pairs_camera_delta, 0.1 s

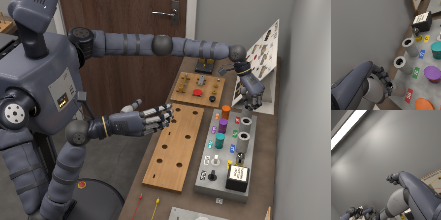R -36 -14 1038, 63 -41 66, 77 17 -62, 96, tips 15 -12 123, 21 106 124, 4 106 125, -13 107 122, -28 104 102. L 342 -19 1479, 3 72 69, -63 -52 57, 12, tips 15 -34 123, 23 -60 124, 6 -62 125, -10 -40 66, -22 -40 59. Base. Camera 1072, 0 -74 -67

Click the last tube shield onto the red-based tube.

R: position x=+6 y=+1 z=+2 rotation rx=+0.0 ry=-0.2 rz=+0.2 | L: position x=+0 y=+18 z=+23 rotation rx=+1.5 ry=-0.6 rz=+1.2 grip=+16 thumb thumb_x=+0 thumb_y=+10 thumb_z=+3 index index_x=+2 index_y=-10 index_z=+3 middle middle_x=+0 middle_y=-4 middle_z=+2 ring ring_x=+0 ring_y=+0 ring_z=+0 little little_x=+0 little_y=+0 little_z=+0 | base forward=+0 left=+0 turn_left=+0.0
